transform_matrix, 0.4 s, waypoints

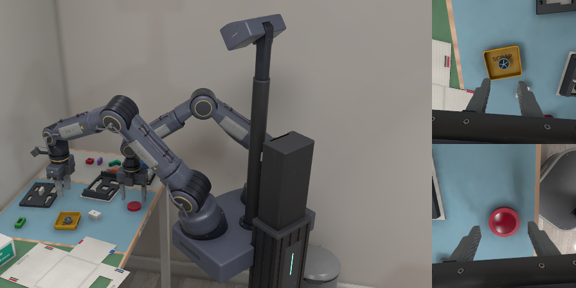R 399 218 46, 0 0 -100, -76 -65 0, 71. L 462 461 144, 0 0 -100, 58 -82 0, 40. Base. Camera -995 1023 1089, 67 -59 -45, -65 -76 3
right matrix: 0.648 -0.762 0.001 0.399 -0.762 -0.648 -0.001 0.218 0.001 0.000 -1.000 0.046; gripper: 0.071
left matrix: 0.818 0.575 0.003 0.462 0.575 -0.818 -0.002 0.461 0.001 0.003 -1.000 0.144; gripper: 0.040
base: 0.000 0.000 0.000

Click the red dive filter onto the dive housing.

right matrix: 0.649 -0.761 -0.004 0.399 -0.761 -0.649 0.000 0.218 -0.003 0.003 -1.000 0.015
left matrix: 0.818 0.575 0.002 0.463 0.575 -0.818 -0.002 0.461 0.001 0.003 -1.000 0.144
